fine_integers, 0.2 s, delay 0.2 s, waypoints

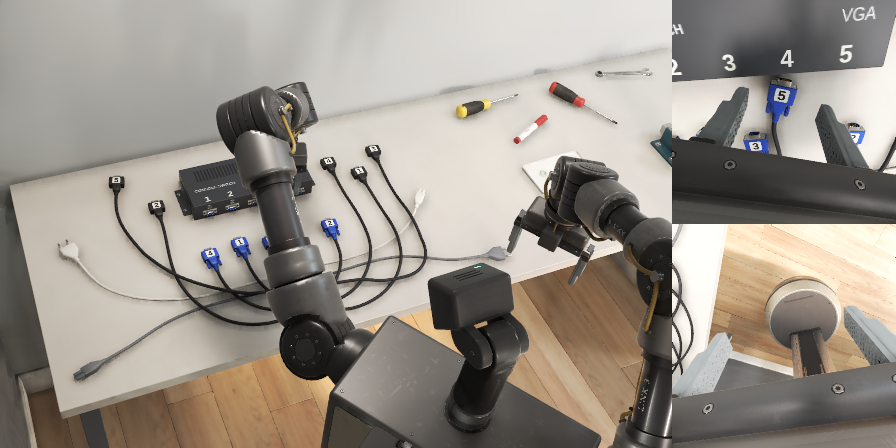R 456 33 275, 0 0 -100, 0 -100 0, 110. L 472 619 70, 0 0 -100, 62 -78 0, 66. Camera -589 -78 1404, 59 30 -75, 54 -83 9
45588,3304,27498,31408,8,4,11000,47238,61851,7037,29643,10309,4,6636

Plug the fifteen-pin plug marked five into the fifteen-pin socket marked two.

45914,5162,26174,32082,-2958,-233,7000,45833,60763,5892,30160,10500,2577,5836
